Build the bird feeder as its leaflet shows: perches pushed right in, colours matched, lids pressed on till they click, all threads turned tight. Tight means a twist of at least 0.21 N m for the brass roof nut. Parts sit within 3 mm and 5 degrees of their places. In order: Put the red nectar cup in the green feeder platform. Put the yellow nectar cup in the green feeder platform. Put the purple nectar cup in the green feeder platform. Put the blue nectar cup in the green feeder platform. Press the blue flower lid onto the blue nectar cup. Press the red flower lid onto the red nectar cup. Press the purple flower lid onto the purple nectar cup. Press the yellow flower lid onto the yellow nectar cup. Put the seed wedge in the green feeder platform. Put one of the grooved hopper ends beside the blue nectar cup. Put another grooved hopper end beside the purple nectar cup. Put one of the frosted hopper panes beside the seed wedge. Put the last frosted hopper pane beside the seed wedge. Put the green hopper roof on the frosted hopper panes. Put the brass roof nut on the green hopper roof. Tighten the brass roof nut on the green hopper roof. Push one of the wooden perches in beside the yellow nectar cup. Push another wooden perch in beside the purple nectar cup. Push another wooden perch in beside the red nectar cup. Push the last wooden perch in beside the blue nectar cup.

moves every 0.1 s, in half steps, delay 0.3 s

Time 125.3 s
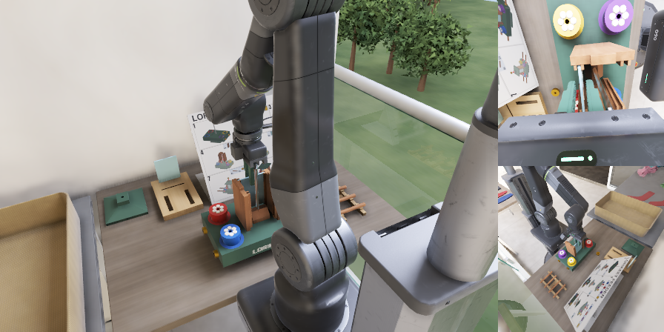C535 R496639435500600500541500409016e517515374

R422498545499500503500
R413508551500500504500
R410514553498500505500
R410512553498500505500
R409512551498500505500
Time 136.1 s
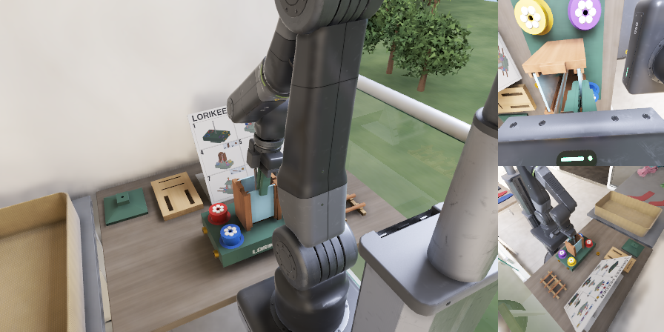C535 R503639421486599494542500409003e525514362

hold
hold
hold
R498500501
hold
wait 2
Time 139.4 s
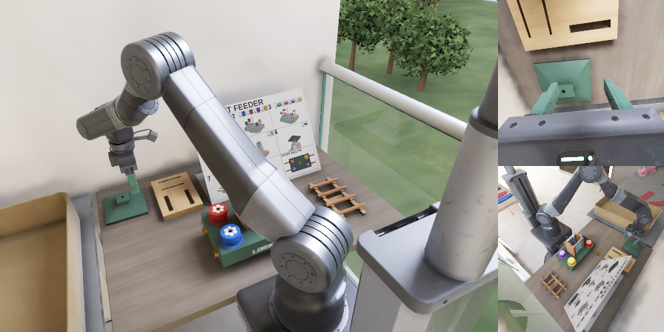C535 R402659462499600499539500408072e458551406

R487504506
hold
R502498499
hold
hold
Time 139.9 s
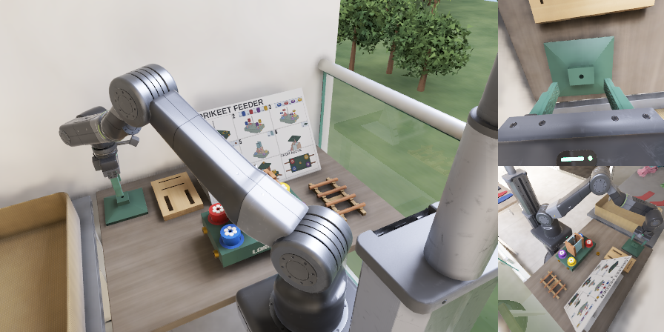C535 R389665467500600499539499408072e448564410

hold
hold
R504496498
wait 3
R504508498
R504518498502500499500
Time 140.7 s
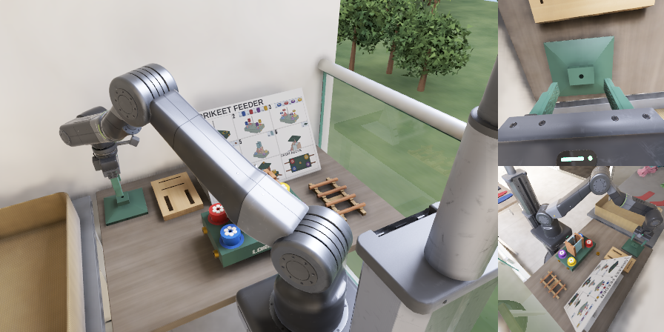C535 R389665467500600499539500408072e449564410

R504534498
R502546499
R503548501
R502538499
R504518498
R504504498
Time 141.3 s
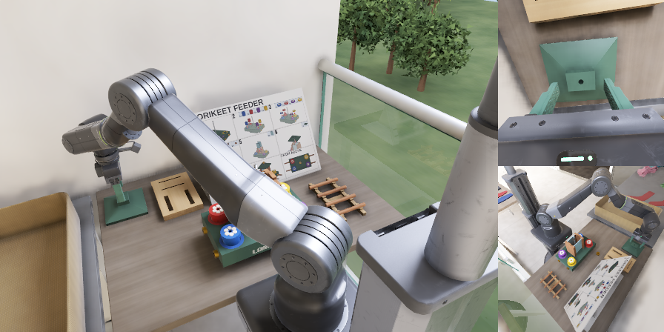C535 R389672467500600500539500408072e447567410

hold
R502498499500500500460
R502498499500500500460
R502498499501500502460
hold
hold
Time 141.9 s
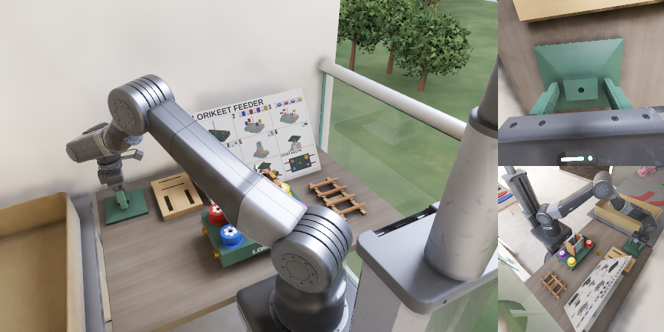C535 R389677467500600500539500408072e445570411

R502498499500500500460
R502498499500500500490
R502498499500500500490
R502498499500500500490
hold
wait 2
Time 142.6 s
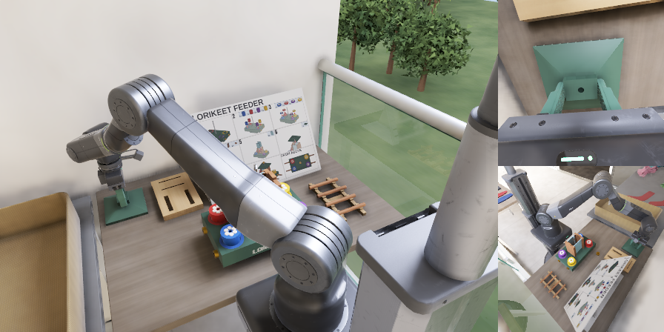C535 R389677467500600500539501408049e446570411

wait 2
R504478498
R509456496500498500500
R534436487500486500500
R563430479500474500500
R579426472500468500500
R583430470499466498500
R583432470499464498500
R581432471500464500500
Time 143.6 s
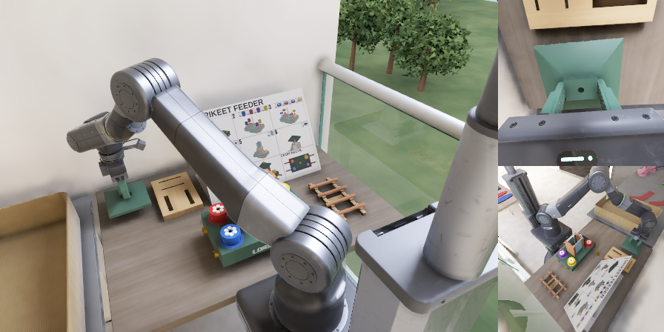C535 R395666464500600501548501412049e452559408

R583432470500464500500
R583432470499464498500
R583432470499464498500
R583432470499464498500
R585432469500464500500
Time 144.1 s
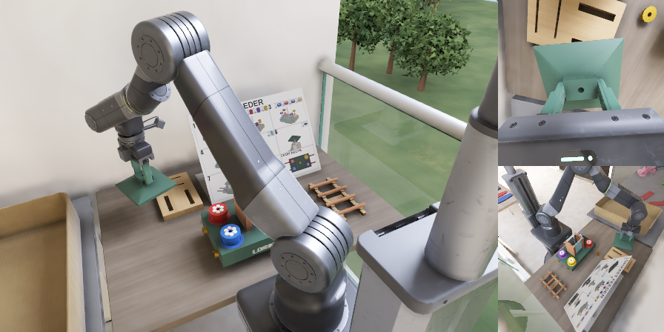C535 R417648457499600501574501432049e470538400

R583432470500464500500
R583432470499466498500
R583432470499466498500
R583432470500464500500
R584432472500464500500
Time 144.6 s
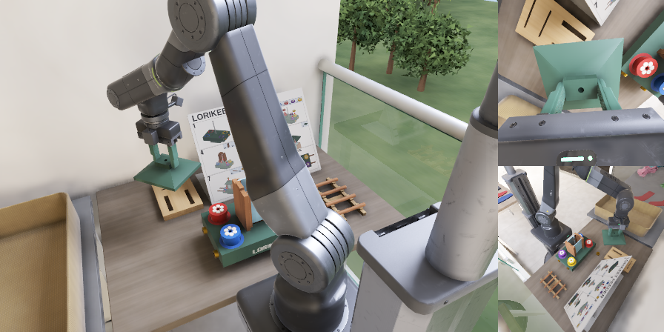C535 R437632450499600501590501457049e490523388

R583436470499464498500
R583442470499464498500
R587456469499464498500
R591470469499464498500
R595488467500466500500
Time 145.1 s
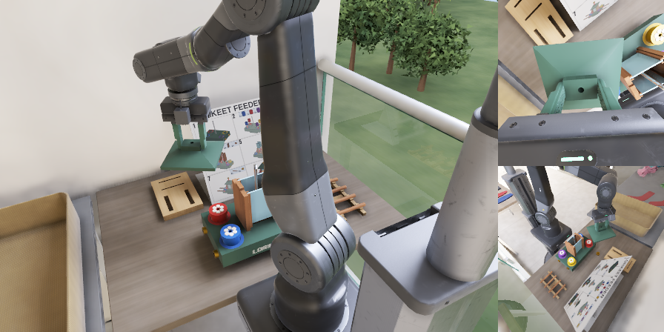C535 R461613441499600501600501492049e511515373

R595502467500466500500
R590512467499466498500
R581514471499470498500
R559512481499480498500
R536508488499488498500
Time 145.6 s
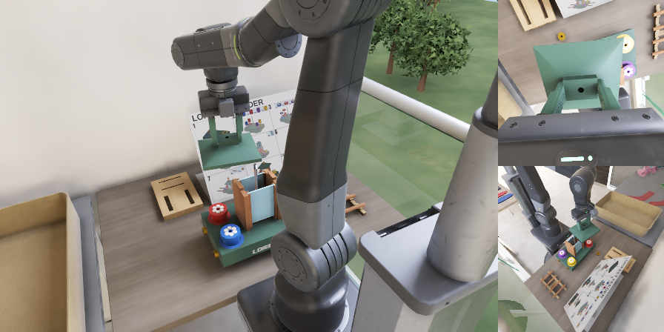C535 R486607433499600500597501525049e528514358

R517504495499494498500
hold
hold
hold
hold
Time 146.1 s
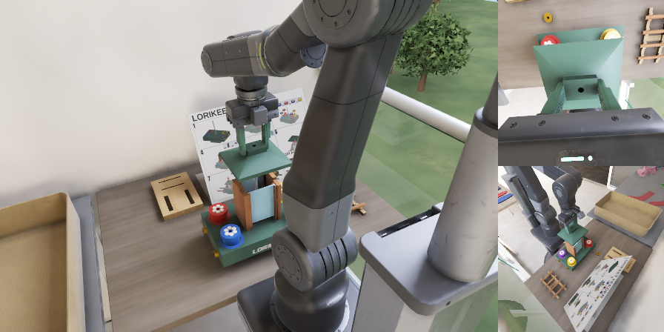C535 R499610428500600499591501541049e532514350

hold
R498500501
R496500502
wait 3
R503508501
R503516501
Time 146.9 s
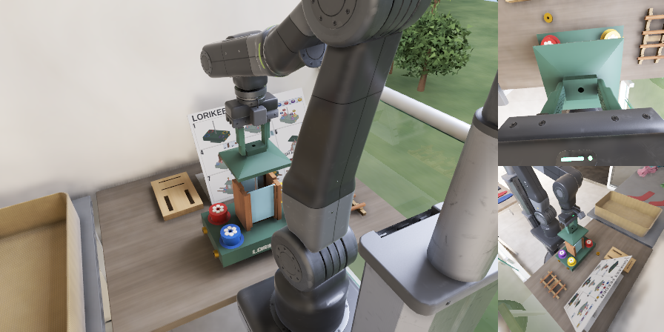C535 R499610428500600499591500542049e532514351

R503520501
R500520500
R500512500
hold
hold
R500518500
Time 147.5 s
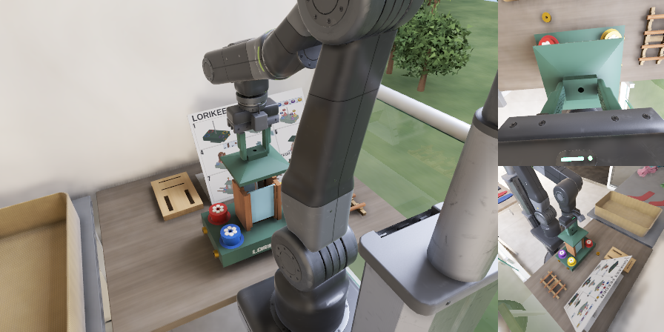C535 R500615428500600499591501542049e531514352

R500538500
R500546500
R500542500
R500534500
R500526500
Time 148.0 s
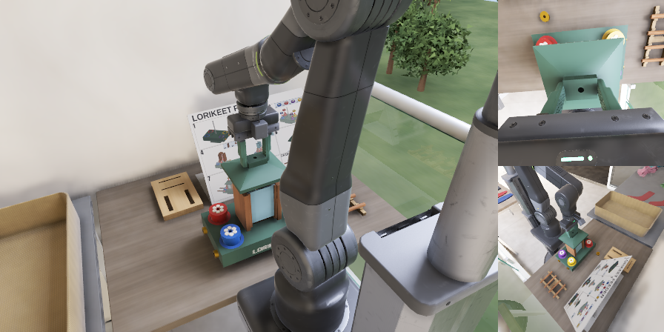C535 R500621428500600499591501542049e529514355

R499514498
hold
R502502499
hold
hold
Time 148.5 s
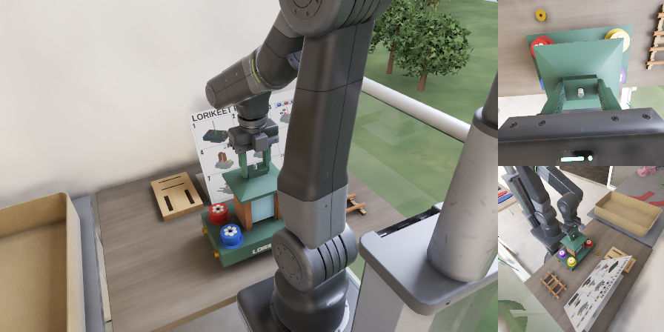C535 R499627428500600500591500542050e526514359

R500504500500500500514
hold
hold
hold
hold
hold
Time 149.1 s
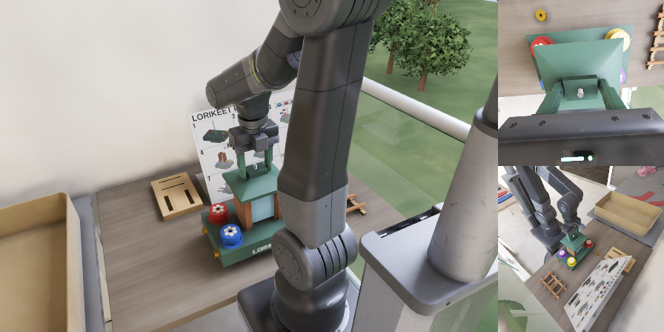C535 R500628428500600499591500542064e526514360

R499480498
R496462502500500500488
R471460515
R443470529
R417484541
R404494546
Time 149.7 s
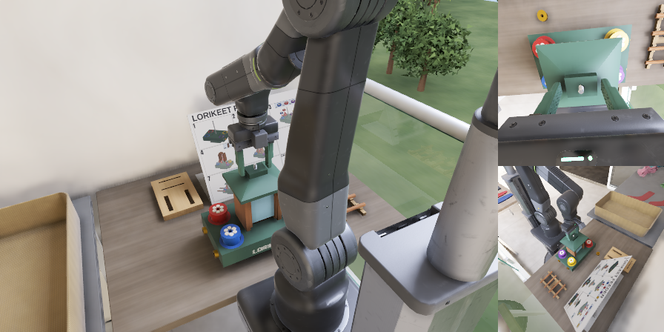C535 R499624428500600500591500542063e527514357

R402502550
R405510548
R419524540
R434540533
R454558525
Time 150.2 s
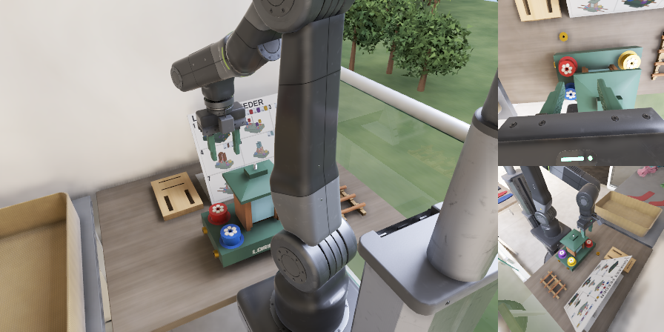C535 R481620438500600499591500542051e517514370

R470576515
R485594506
R496606502
R502610499503500501500
R502610499
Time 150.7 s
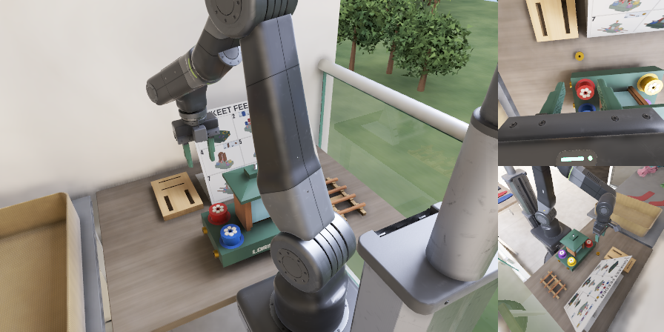C535 R462633447500600499591500542051e501519385

R501604497
R502594499
R502568499
R502540499
R503516497
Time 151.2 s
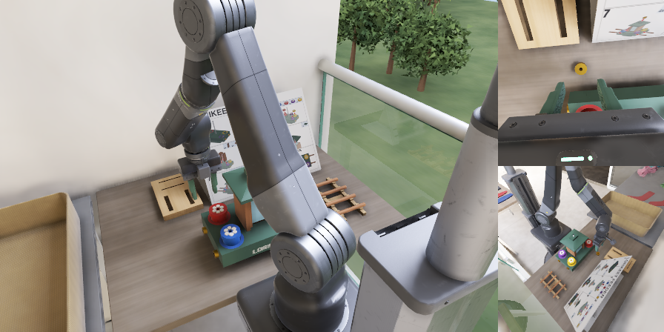C535 R461662447500600500591500542051e486529399

hold
hold
hold
hold
hold
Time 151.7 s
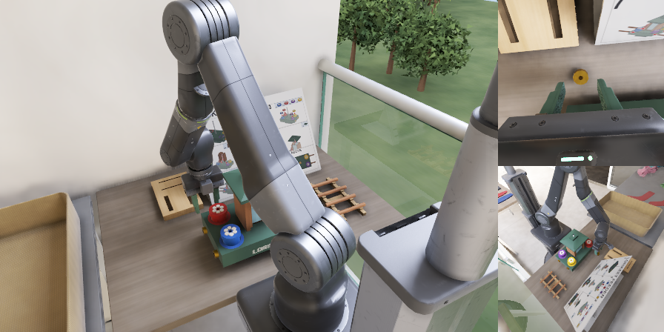C535 R461673447500600500591500542051e481534405

hold
R504498498
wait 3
R499506498
R499516498
R500532500
R500542500
R500542500
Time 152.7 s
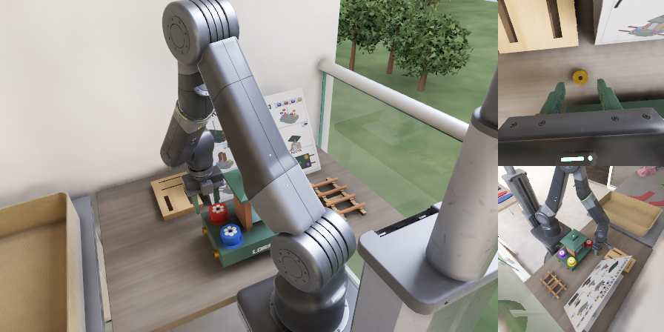C535 R461673447500600500591500542051e480534405

R501534497
R503518497
hold
R502498499
R500498500500500500460
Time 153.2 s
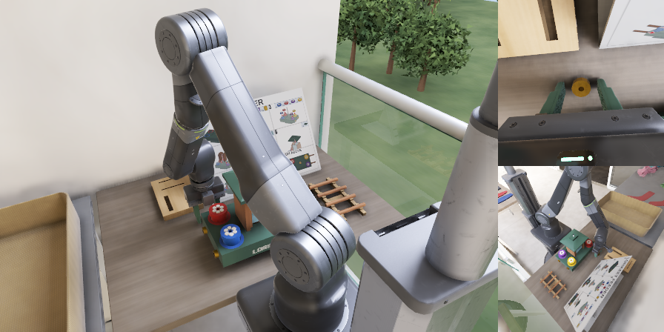C535 R461684447500600500591500542051e475541411

R500500500500500500460
R502500499500500500460
hold
R502498499500500500465
R502498499
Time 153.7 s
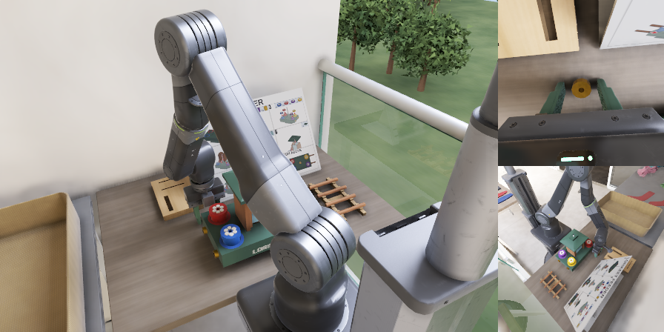C535 R461684447500600500591500542051e474541411

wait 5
R501476497500498500500
R501450497500494500500
R502420499500476500500
R502400499500456500500
R502390499500444500500
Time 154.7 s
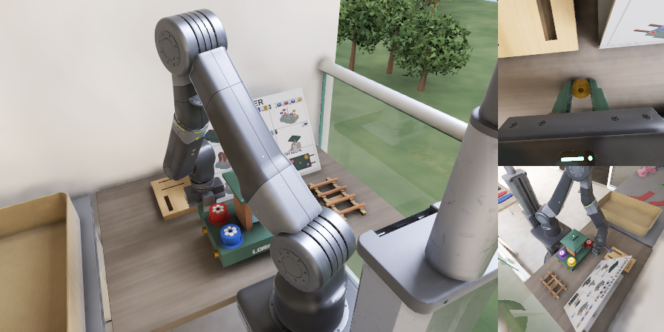C535 R461684447500600500591500542027e475540410

R502388499500440500500
R500390500500440500500
R502390499500440500500
R502390499500440500500
R502390499500440500500
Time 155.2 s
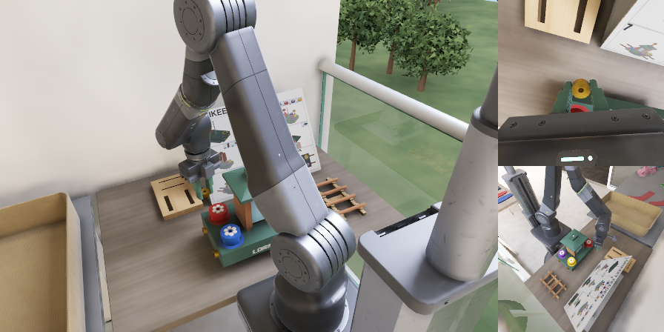C535 R461656447500600500567500574027e490526396

R500390500499440498500
R500390500499440498500
R502390499500440500500
R502390499500440500500
R504392498500440500500
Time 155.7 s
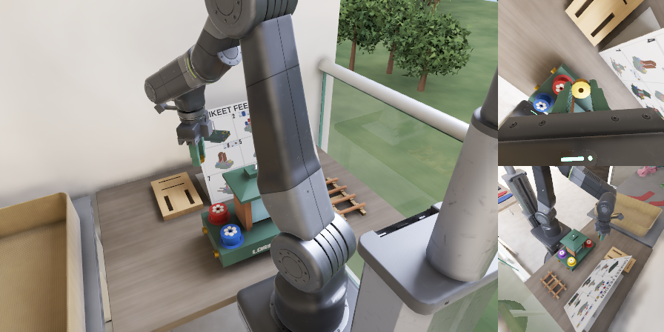C535 R461627447500600500517500598027e504518382

R508398499500440500500
R525414498500440500500
R543434499500440500500
R566456495500438500500
R585476494500438500500
